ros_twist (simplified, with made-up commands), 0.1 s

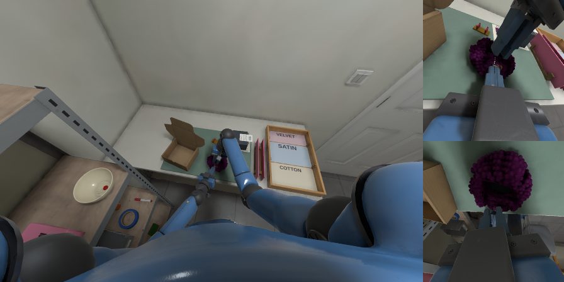R 500 -84 96, -16 27 -95, -23 -94 -23, 14. L 462 -63 61, 80 -47 -38, -43 -88 19, 0. Base. Head -7 55. Camera 102 -9 896, 57 -7 -82, -12 -99 0

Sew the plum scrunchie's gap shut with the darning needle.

right_twist: {linear: {x: -0.008, y: 0.007, z: -0.038}, angular: {x: 0.00, y: 0.00, z: 0.00}}
right_gripper: {position: 0.014}
left_twist: {linear: {x: 0.013, y: -0.012, z: 0.009}, angular: {x: 0.00, y: 0.00, z: 0.00}}
left_gripper: {position: 0.000}
cmd_vel: {linear: {x: 0.000, y: 0.000}, angular: {z: 0.00}}
head: {pan: 0.00, tilt: 0.00}
